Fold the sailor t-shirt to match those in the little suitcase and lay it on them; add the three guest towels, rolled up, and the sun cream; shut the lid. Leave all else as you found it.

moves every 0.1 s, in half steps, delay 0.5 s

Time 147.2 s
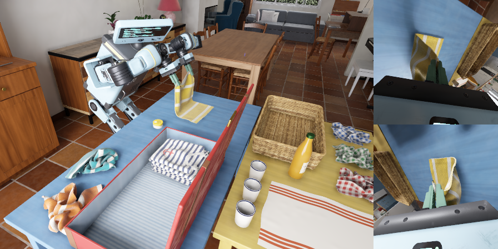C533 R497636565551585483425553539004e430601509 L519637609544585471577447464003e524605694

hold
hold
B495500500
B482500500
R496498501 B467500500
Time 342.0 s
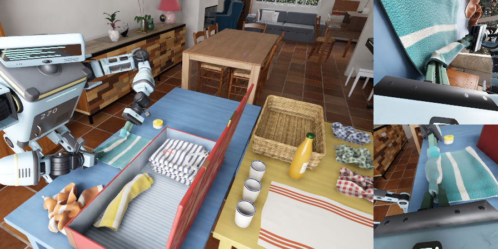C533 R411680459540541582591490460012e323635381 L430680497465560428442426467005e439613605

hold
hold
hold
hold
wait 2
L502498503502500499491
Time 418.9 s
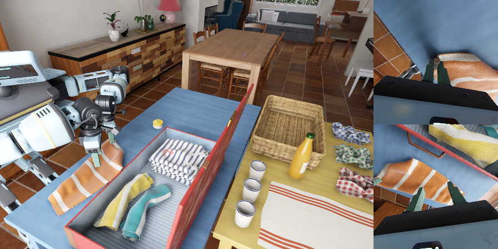C533 R427652416499600506524506403057e368609366 L417682484502600497544497410010e415624562

R509554526500490497500
R505550516
R502546506500498500500
R500540500
R502530499
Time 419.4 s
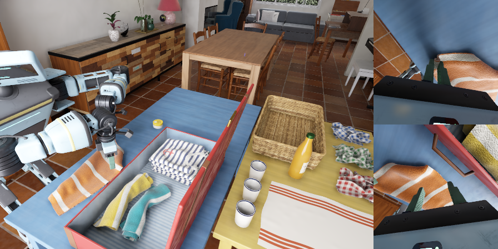C533 R432669430497600505544506411057e374618380 L417682484502600497544497410010e415624562

R500516500
R500504500
hold
hold
R500502500
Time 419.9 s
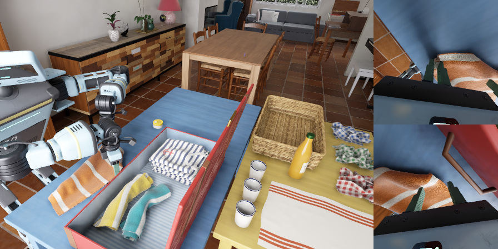C533 R433683433497600505549506413057e375627383 L417682484501600497544497410010e415624562

R499504498
R500506497499500498500
R502508499
R500508500
R500508500
hold
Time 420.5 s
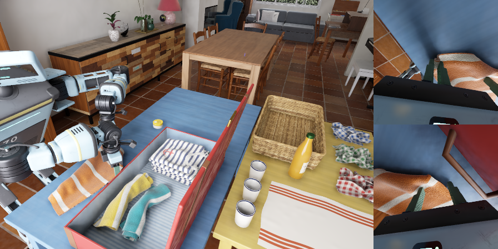C533 R433684433497600505549506413057e375627383 L417682484501600497544497410010e415624562

hold
R500508503500500500490
R498506504500500500490
R496506508500500500490
R492506513
R492506516
R492506516
R492506513498500501490
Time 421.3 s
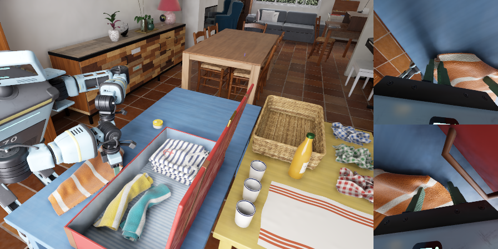C533 R434685433498600505548505413057e375628383 L417682484502600497544497410010e415624562

R492506513498500501490
R492506513500500500490
R494506509500500500490
R496506508500500500490
R498506504498500501490
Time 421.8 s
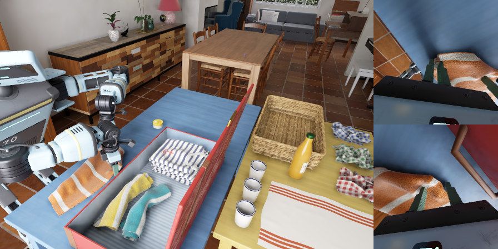C533 R432685436498600505548505413047e375628383 L417682484502600497544497410010e415624562

R500508503498500501490
R502508499500500500491
R500506497499500498492
R500508497
hold
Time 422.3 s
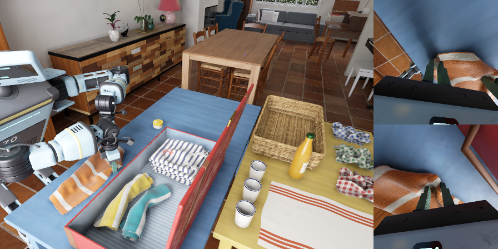C533 R430685439498600505549506413017e375628385 L417682484502600497544497410010e415624562

hold
hold
hold
hold
R500506497
R500498497500500503500 L500498497497500500500
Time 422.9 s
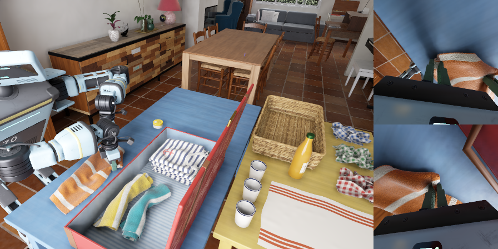C533 R431685439498600505549505413008e375628384 L417682484502600497544497410010e415624562

R499486496 L502490496496500498500
R494462492500504500500 L504470492496502495500
R491436487499506498500 L503452488496504495500
R490426483498508497500 L504444485496504495500
R487428482499508496500e492458471 L505442484496506495500
R480432475504514495500e482456451 L507440475492512493500e506474488
R472434466507522492500e477464438 L510440466489518488500e505470484
R469434461509526491500 L512438459488520487500
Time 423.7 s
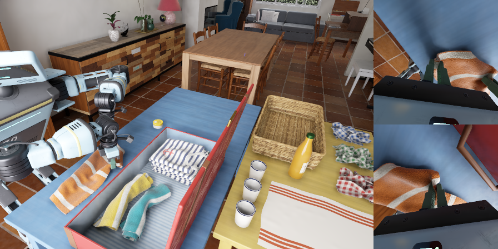C533 R429677437498600505547505412008e375624382 L417676482504600494542493410010e415622562

R467436462509526491500 L511438457489520488500
R467436462507526492500 L512436459489520485500
R467436462507526492495 L511438460489522485500
R469434461507526490500e462466448 L511436460488522487500
R469436461507526490500e460464452 L511436460489520488500
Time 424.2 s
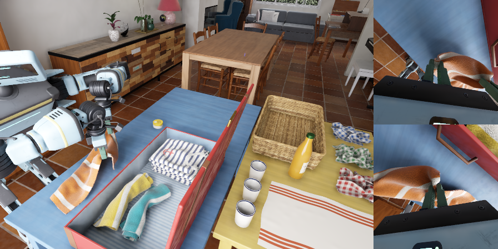C533 R424660430504600507534505406008e371615372 L419661475510599487532484407010e416616559

R469436461509526491500 L509436459489520488500
R470436462509526491500 L511436457488522487500
R478444467509524486500 L516434454488522484500e506474474
R489450471511522477500 L521430450489524481500e506472468
R494454472511520475500 L521428447490524480500e507472465
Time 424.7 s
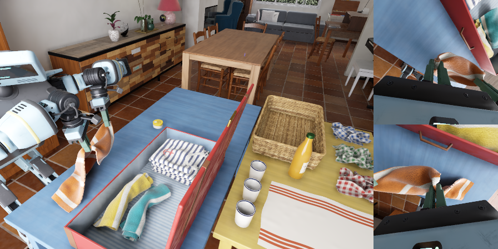C533 R415640419518598512509511401004e360606353 L423642463519594473508471405010e420609552

R494454475511520475500 L521428447490524480500e505472466
R494454475513520473500 L521428447490524480500
R493452473513520473500 L521428447490522480500
R493454470513520473500 L521430447490522480500
R493454470511520475500 L519428449490524480500
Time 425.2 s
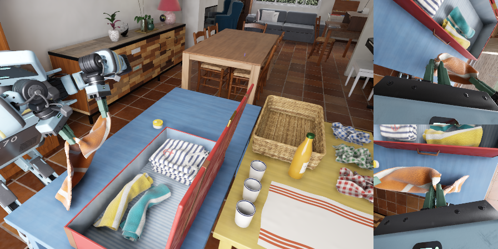C533 R410626410534593516491520402004e350601344 L427625452525588460485463408010e421604546

R493452473511520475500 L519428449489524481500
R493452473513520473500e458494476 L519428449489524481500e500478466
R493450470513518473500e456494477 L519428449489524478500
R492454471512518476500 L517432453490522480500
R494472482507512485500 L510458470493514488500
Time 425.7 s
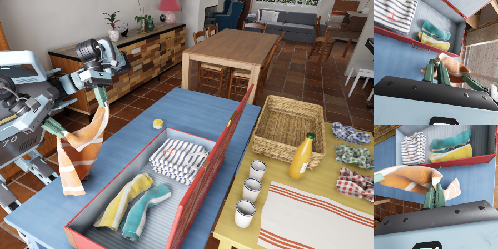C533 R407612402561577516479536409004e337600333 L434603436531578445455461420010e423596534

L505486489498504497500
R501500502502500499500
hold
hold
hold
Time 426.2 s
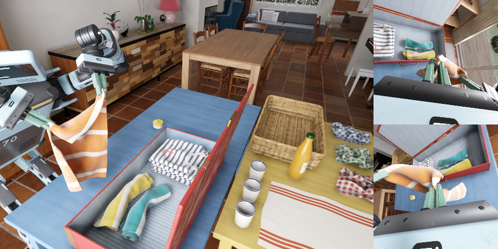C533 R405600395578561512474549417004e328599328 L438586424531568433434465434010e423591524

hold
hold
hold
B500501500
B499505500
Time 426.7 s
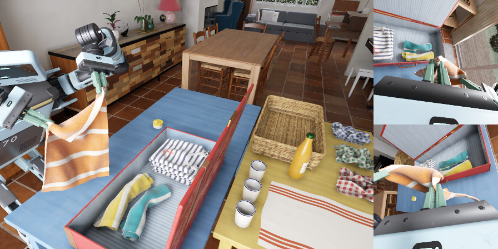C533 R405600395579561512475550417004e327599328 L438586423531568433434464434010e423591524

B498510500
L501500504 B496515500
B495519500
B494523500
B494526500
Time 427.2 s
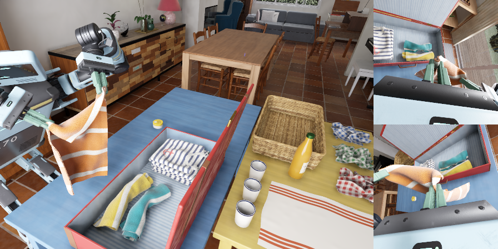C533 R405600395579561512475550417004e328599329 L439586424531568433434464434010e424591525

B493529500
B492532500
B492535499
B492536499
B491537500
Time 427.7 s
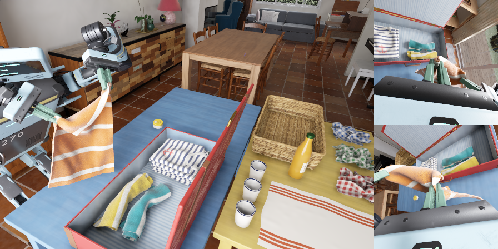C533 R408600407579561512475550417004e330599340 L441586435531568433434464434010e426591536

B491537500
B491537500
B491536500
B491534500
B492532500
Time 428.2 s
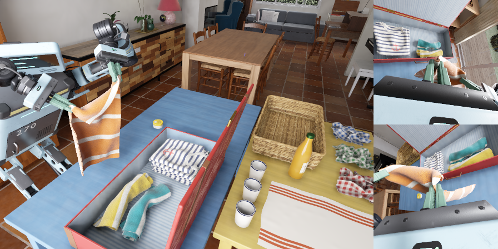C533 R412600424579561512475550417004e333599355 L445586452530568433434464434010e429591551

B493529500
B494526500
B495522499
B496518499
B497514500
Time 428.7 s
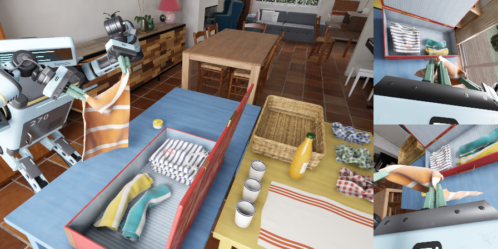C533 R416600444579561512475550417004e337599375 L449586472530568433434464434010e434591571

B497510501
hold
hold
hold
R500500497
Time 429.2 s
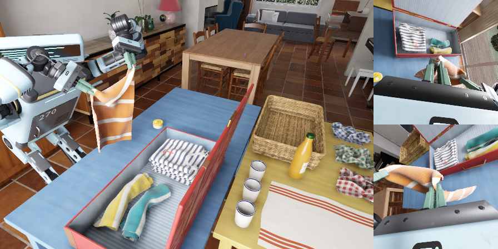C533 R419600457579561512474550417004e341599389 L452586485530568433434464434010e437591585

hold
hold
hold
hold
hold
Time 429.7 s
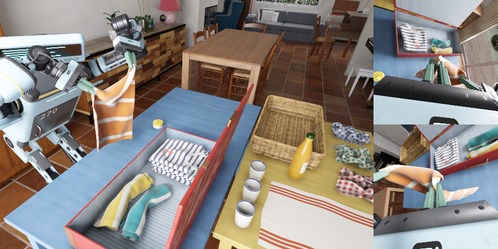C533 R419600457579561512475550417004e341599391 L452586486530568433434464434010e437591587

hold
hold
hold
hold
hold
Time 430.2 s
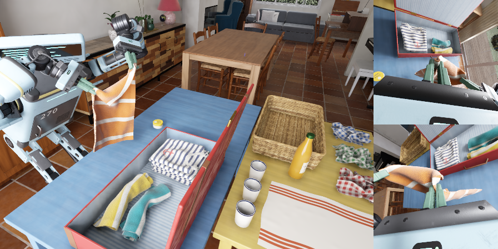C533 R419600458579561512475550417004e341599391 L452586486530568433434464434010e437591587

hold
hold
hold
hold
hold
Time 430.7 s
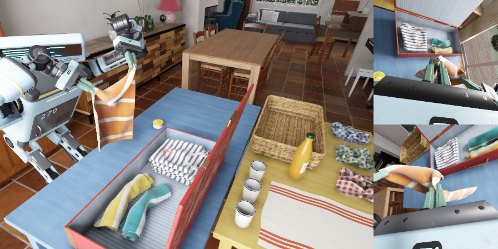C533 R419600458579561512475550417004e341599391 L452586486530568433434464434010e437591587

hold
hold
hold
hold
hold
